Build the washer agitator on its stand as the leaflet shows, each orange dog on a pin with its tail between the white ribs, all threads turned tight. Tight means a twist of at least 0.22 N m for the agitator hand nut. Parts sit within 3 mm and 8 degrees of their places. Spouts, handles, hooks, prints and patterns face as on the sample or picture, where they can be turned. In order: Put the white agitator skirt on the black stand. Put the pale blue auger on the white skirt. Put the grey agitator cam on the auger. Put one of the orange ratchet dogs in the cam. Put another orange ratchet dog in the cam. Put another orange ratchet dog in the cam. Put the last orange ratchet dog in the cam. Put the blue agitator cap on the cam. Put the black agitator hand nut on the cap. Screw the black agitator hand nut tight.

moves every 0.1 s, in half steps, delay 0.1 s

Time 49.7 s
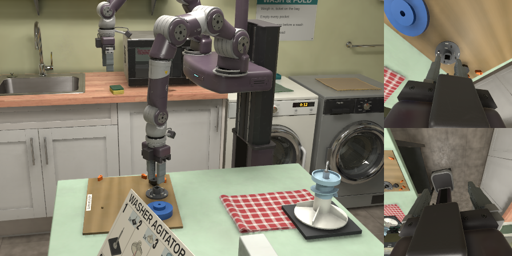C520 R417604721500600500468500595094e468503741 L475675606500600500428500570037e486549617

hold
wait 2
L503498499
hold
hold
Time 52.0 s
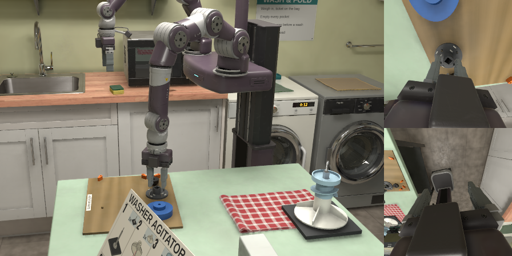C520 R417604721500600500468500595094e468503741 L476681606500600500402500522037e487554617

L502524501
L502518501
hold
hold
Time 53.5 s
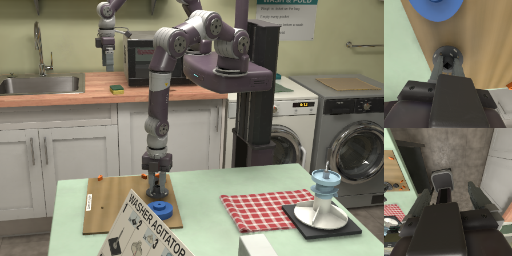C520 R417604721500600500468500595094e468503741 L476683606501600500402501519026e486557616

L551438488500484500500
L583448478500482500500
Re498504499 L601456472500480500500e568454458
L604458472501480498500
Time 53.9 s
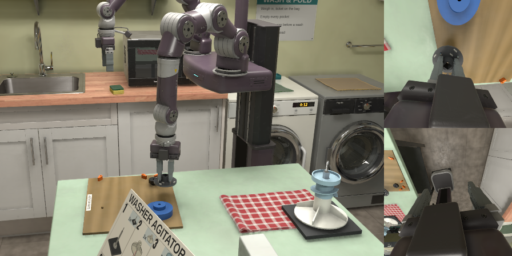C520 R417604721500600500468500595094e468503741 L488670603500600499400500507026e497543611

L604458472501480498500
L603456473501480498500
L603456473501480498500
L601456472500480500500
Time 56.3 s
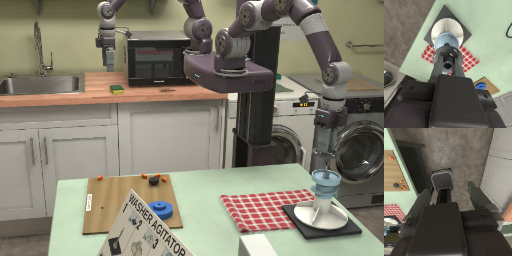C520 R418604721500600500468500595094e468503741 L606630569499600500426500433026e577525612

hold
L499502502
hold
hold
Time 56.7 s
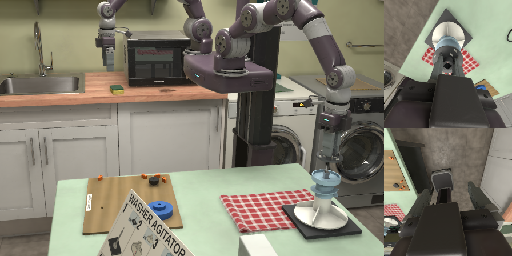C520 R417604721500600500468500595094e468503741 L607632569500600500427500432026e579527611

hold
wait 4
L498506503
L497518505
L498532503
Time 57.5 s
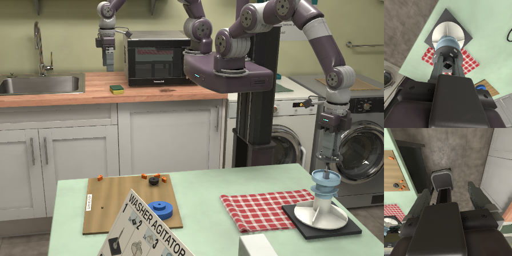C520 R417604721500600500468500595094e468503741 L607633569500600500427500432026e579528611

L499538502
L499542502
L501542503
L501538503
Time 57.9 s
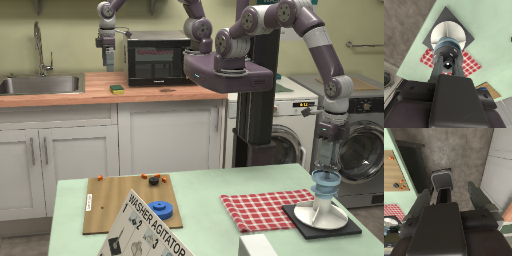C520 R417604721500600500468500595094e468503741 L607641569499600500427500432026e580533609

L501532503
L499524502
L499514502
L501506503
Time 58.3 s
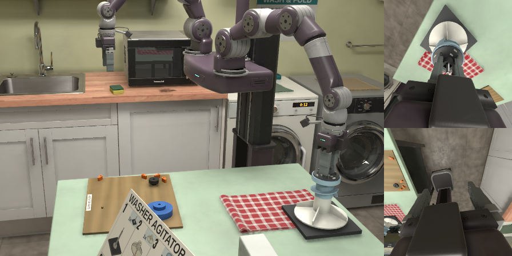C520 R417604721500600500468500595094e468503741 L607648569500600500427500432026e581538607

L501500503
hold
hold
L499498502498500499511
hold
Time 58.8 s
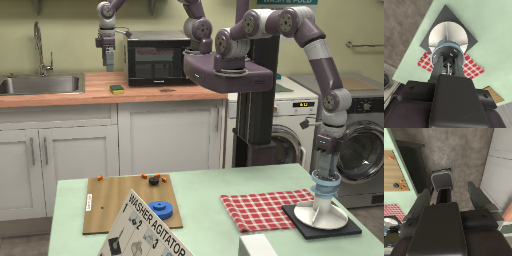C520 R417604721500600500468500595094e468503741 L607649569500600500427500432026e581539607

hold
L501498503
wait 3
L499486502
L499472502
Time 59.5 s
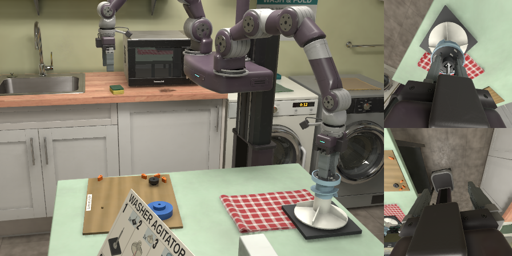C520 R417604721500600500468500595094e468503741 L607649569500600500427500432037e581538607

L499448502
L495428504500498500497
L471426512500494500500
L440442523502492501500
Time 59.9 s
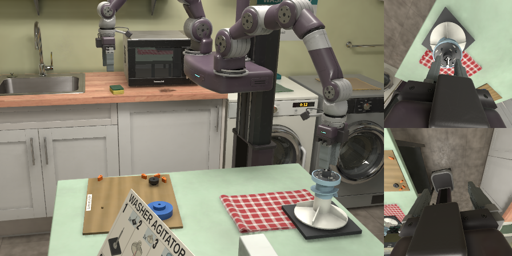C520 R417604721500600500468500595094e468503741 L607640569500600499427500432034e579531610

L413468532502492501500
L396492536502492501500
L391510537502492501500
L391518537502492501500
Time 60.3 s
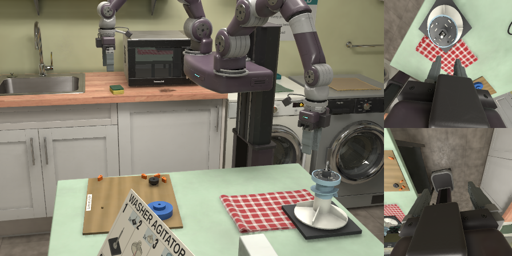C520 R417604721500600500468500595094e468503741 L591632575501600500431500428034e570520613

L391522540502492501500
L391524540499492502500
L391526540499492502500
L391526540499492502500
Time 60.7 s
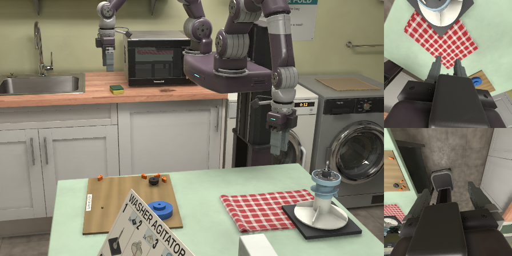C520 R417604721500600500468499595094e468503741 L566637583501600500436500423034e555516612

L391524540501492503500
L390526538501492503500
L392524538502492501500
L391524540500492500500
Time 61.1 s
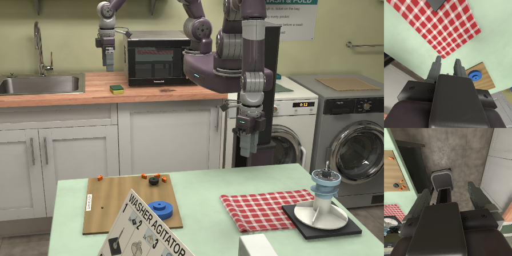C520 R417604721500600500468500595094e468503741 L544643590501600500440500420034e540518610

L391524540499492502500
Re500502500 L391526540499492502500e408518491
L391526540501492503500e406522499
L390526541499492502500e405524515
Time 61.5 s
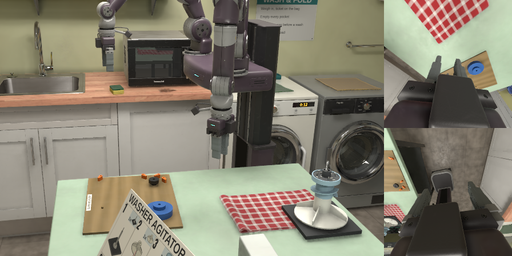C520 R417604721500600501468500595094e468504741 L524647597501600500444501417034e527521609

Re497496501 L392526542499492502500e409526527
L392524542499492502500e407526533
L391524540500492500500e409526534
L391526540500490500500e413532539
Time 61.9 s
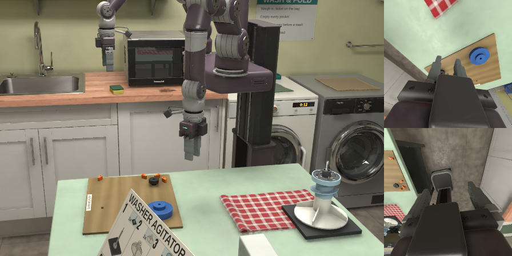C520 R417604721500600500468500595094e468504741 L500653606500600500450500413034e503527615

L391522537499492502500e421528545
Re496498500 L391524540499492502500e426532548
L390524541499492502500e429534547
L390524541501492503500
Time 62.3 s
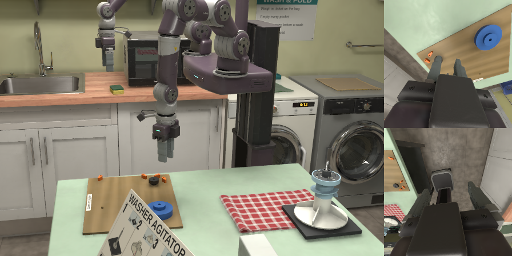C520 R417604721500600500468500595094e468503741 L477658613501600500455500410034e487533625

L393524541501492503500
L391524540501492503500
L392524538502492501500
L394524539502492501500
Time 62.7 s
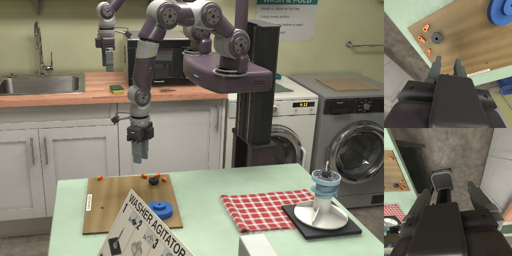C520 R417604721500600500468500595094e468503741 L458663619501600500460500408034e478539632

L391524540501492503500
L391524540501492503500
L400524538501492503500
L407526533499492502500
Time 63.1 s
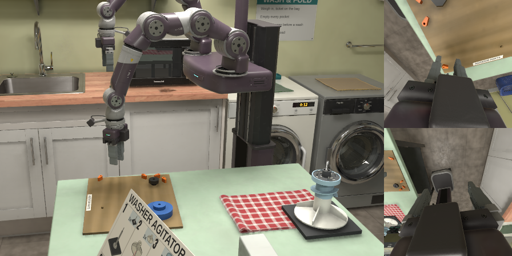C520 R417604721500600500468500595094e468503741 L433669628501600500466501406034e467554642

L432532525
L458538518501498503500
L480534509
L492526505
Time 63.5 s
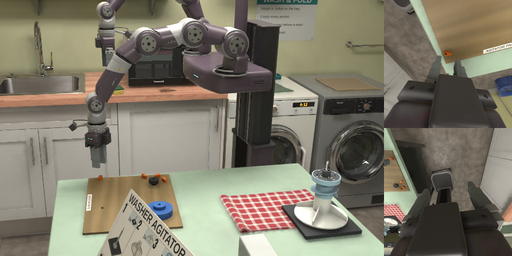C520 R417604721500600500468500595094e468503741 L421674632501600500469500405034e464564645

L499512502
hold
hold
hold
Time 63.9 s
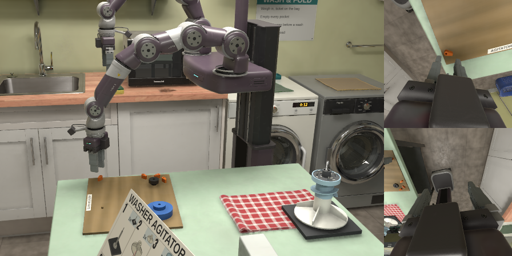C520 R417604721500600500468500595094e468503741 L420678632500600500469500405034e464568646

hold
hold
L503498499
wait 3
L506508499500498500500
L507520500
L507532500
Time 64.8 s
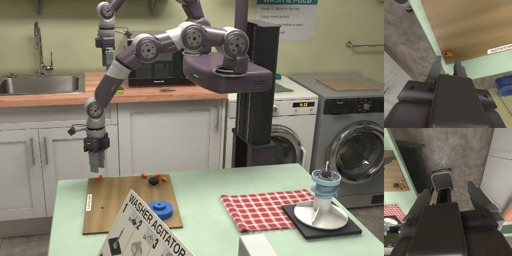C520 R417604721500600500468500595094e468503741 L420679632500600500470500405034e464569645

L504534500
L506530502
L504520500
L502510501
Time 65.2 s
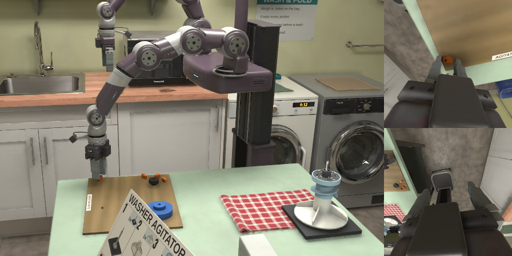C520 R417604721500600500468500595094e468503741 L421686632501600500470501405034e465575645

hold
hold
L503496499499500502467
hold
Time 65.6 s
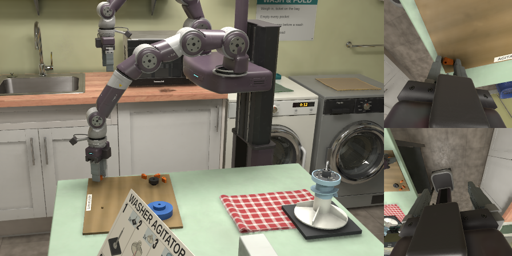C520 R417604721500600500468500595094e468503741 L421687632500600500470500405034e465577645

hold
hold
L502498501
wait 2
L502488501
L504472500
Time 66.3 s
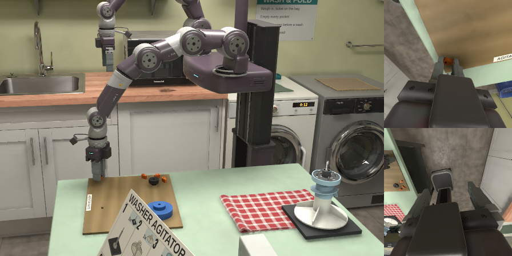C520 R417604721500600500468500595094e468503741 L421687632500600500470500405024e465576645

L510450499500504500500
L522436495500508500500
L555444485501514498500
L588460474501516498500
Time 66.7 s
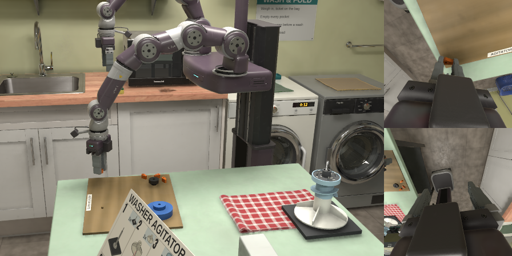C520 R417604721500600500468500595094e468503741 L424677631499600500466499406024e466562644

L608470469499516497500
L609470468499516497500
L609470468499518497500
L608472469501516498500
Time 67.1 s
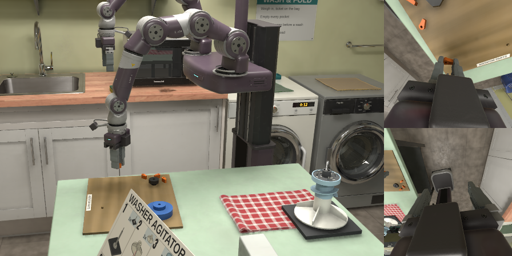C520 R417604721500600500468500595094e468503741 L442671626499600500457500410024e471551638

L608472469500516500500
L608472469498516499500
L608472469499518497500
L608472469499518497500
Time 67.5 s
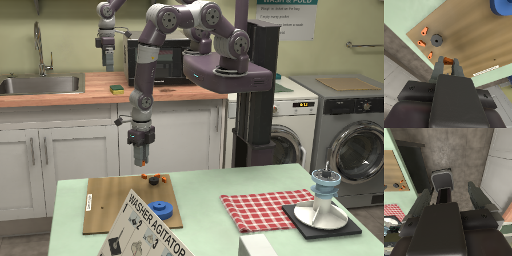C520 R417604721500600500468500595094e468503741 L467665619499600500445499417024e483538628

L608470469499516497500
Re498504499 L609470468501516498500e564466448
Re500504500 L609472468501518498500e566468442
Re500504500 L606472468500518500500e575470451
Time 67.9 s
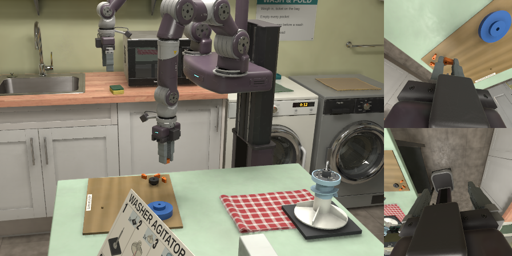C520 R417604721500600500468500595094e468503741 L486659613500600500436500423024e493533620

L604470467500516500500e586470463
Re498502499 L607468467498516499500e594470468
L608470469499516497500e594474475
Re500504500 L606470468499518497500e596474481
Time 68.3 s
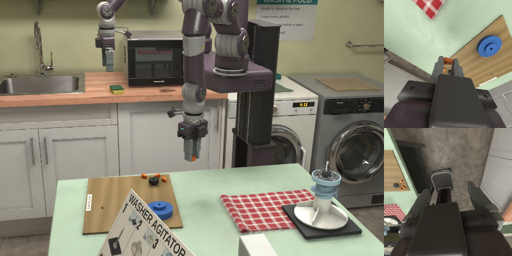C520 R417604721500600500468500595094e468504741 L508654607499600500428499431024e510526611

L608470469499518497500e597474486
Re500502500 L606470468498516499500e595474490
L608470469501516498500e594476501
L609468468501516498500e591478513
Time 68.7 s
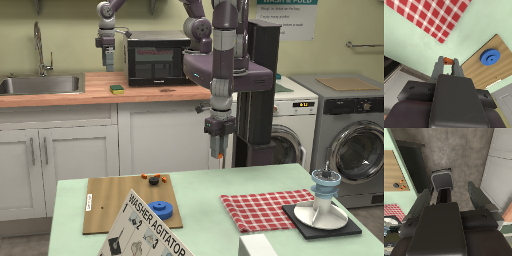C520 R417604721500600500468500595094e468504741 L532647599500600500419499442024e535520607

L608466465500516500500e587480523
L609466468500518500500
L609468470498518499500
L609470470499516497500
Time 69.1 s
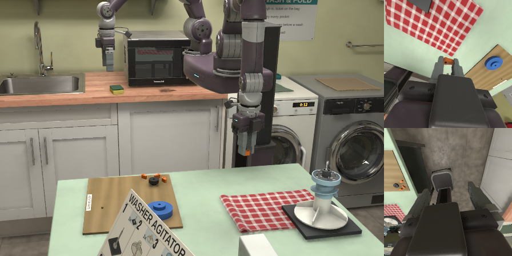C520 R417604721500600500468500595094e468505742 L553641593499600500412499452024e552516611

L610470469499516497500
L610470469499518497500
Re492488497 L608470469501518498500e531500511
L609470470501516498500
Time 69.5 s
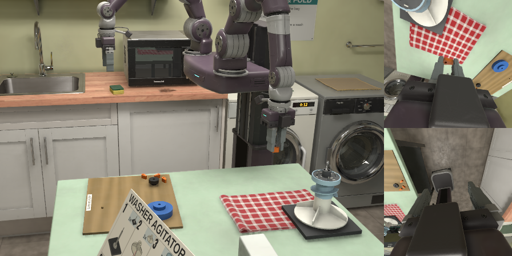C520 R417604721500600500468500595094e468505742 L572636587499600500408499461024e562515614

L609478470498516499500
L609490470498516499500
L600510474499516497500
L583532478499514497500
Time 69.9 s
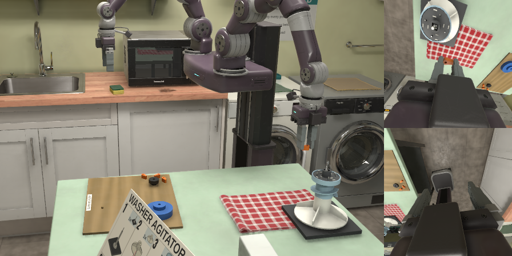C520 R417604721500600500468500595094e467503741 L594632580499600500404499472024e573519616

L552548486
L523550494
L506540502
L501524503
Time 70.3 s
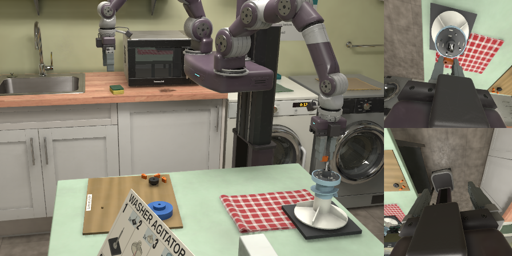C520 R418604721500600500468500595094e467503741 L606641577500600500402500478024e580529613

L499510502
hold
hold
hold
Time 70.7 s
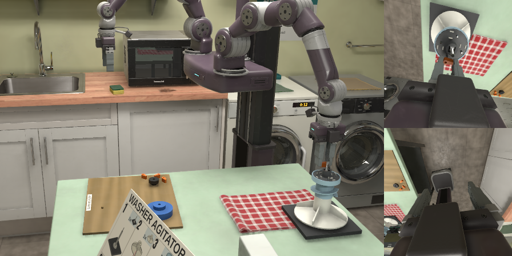C520 R417604721500600500468500595094e467503741 L606644577500600500402500478024e581531612

hold
hold
L498496503
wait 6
L500502500
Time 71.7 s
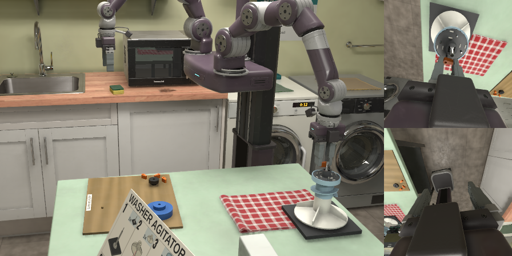C520 R417604721500600500468500595094e467503741 L606644577500600500402500478024e581531612

L498508499
L498512499
L500512500
L499512502
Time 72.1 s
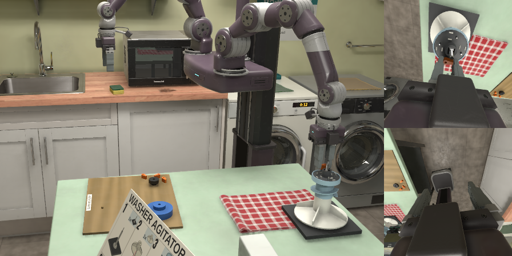C520 R417604721500600500468500595094e467503741 L606647576500600500402500478024e581533611

L501512503
L501510503
L501508503
L499504502
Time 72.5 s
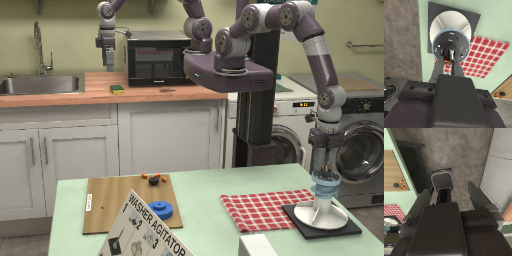C520 R417604721500600500468500595094e467503741 L606649577500600500402500478024e581535610

hold
hold
L499502502500500500510
hold
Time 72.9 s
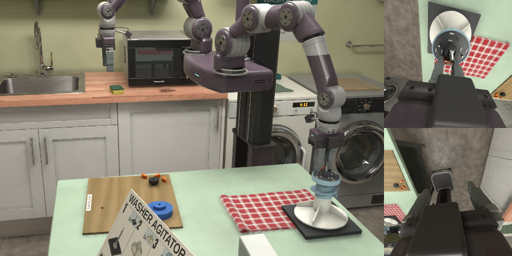C520 R417604721500600500468500595094e467503741 L606649577500600500402500478033e581535610

hold
hold
hold
hold
